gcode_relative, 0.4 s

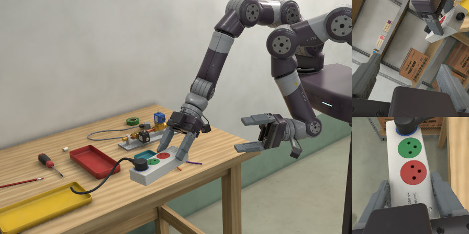R 635 1 179, 63 38 -67, 53 -85 1, 64. L 435 75 226, 100 4 8, 9 -30 -95, 90. Base. Camera 905 1044 699, -25 -90 -35, -95 29 -7

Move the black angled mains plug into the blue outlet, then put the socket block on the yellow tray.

T1 G91 G1 X-1.4 Y-0.9 Z1.4 A0.0 B0.0 C0.0 S53.3
T2 G91 G1 X-1.6 Y-1.1 Z0.8
M100 (base) 8.1 11.3 -0.6
